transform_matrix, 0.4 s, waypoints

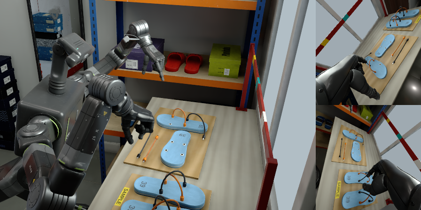R 427 -280 256, 0 1 -100, 67 74 0, 11, tips 15 29 124, 15 65 125, 6 44 74, -10 40 66, -21 39 60. L 428 280 237, 0 0 -100, -81 59 0, 71, tips 15 11 123, 15 -106 124, 6 -43 74, -10 -40 66, -22 -39 59. Base. Camera 537 -1055 766, -5 89 -45, 100 8 3
right matrix: -0.740 0.673 0.000 0.427 0.673 0.740 0.006 -0.280 0.004 0.004 -1.000 0.256; gripper: 0.011; thumb: 0.015 0.029 0.124; index: 0.015 0.065 0.125; middle: 0.006 0.044 0.074; ring: -0.010 0.040 0.066; little: -0.021 0.039 0.060
left matrix: -0.589 -0.808 -0.001 0.428 -0.808 0.589 -0.001 0.280 0.001 0.000 -1.000 0.237; gripper: 0.071; thumb: 0.015 0.011 0.123; index: 0.015 -0.106 0.124; middle: 0.006 -0.043 0.074; ring: -0.010 -0.040 0.066; little: -0.022 -0.039 0.059
base: 0.000 0.000 0.000

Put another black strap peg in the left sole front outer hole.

right matrix: -0.733 0.680 -0.001 0.427 0.680 0.733 0.007 -0.281 0.006 0.004 -1.000 0.255; little: -0.021 0.039 0.059
left matrix: -0.589 -0.808 -0.001 0.449 -0.808 0.589 0.000 0.266 0.001 0.000 -1.000 0.227; gripper: 0.040; thumb: 0.015 -0.010 0.124; index: 0.015 -0.083 0.126; middle: 0.006 -0.044 0.073; little: -0.021 -0.040 0.058
